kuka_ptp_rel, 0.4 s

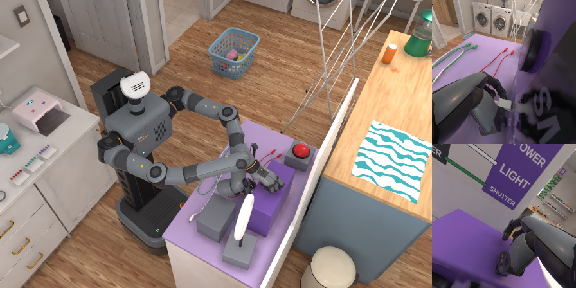R joints 94 16 -52 45 -133 67 -135, 730 128 1064, 22 11 -97, 97 7 23, 13, tips 18 27 105, 26 69 109, 6 44 75, -13 40 67. L joints 90 35 -91 68 -114 102 13, 641 159 879, 63 25 -74, 57 -79 22, 1, tips 11 -33 105, 25 -56 110, 6 -45 63, -13 -38 59. Torso joints 563. Base. Camera 1092 -681 2421, -40 48 -78, 76 65 1

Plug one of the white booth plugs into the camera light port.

R: PTP_REL {A1 -0.01, A2 0.08, A3 -0.02, A4 0.20, A5 -0.02, A6 0.08, A7 0.10}
R: GRIP(23.0)
L: PTP_REL {A1 0.14, A2 -1.19, A3 0.27, A4 -2.47, A5 0.36, A6 0.79, A7 -0.03}
L: GRIP(0.0)
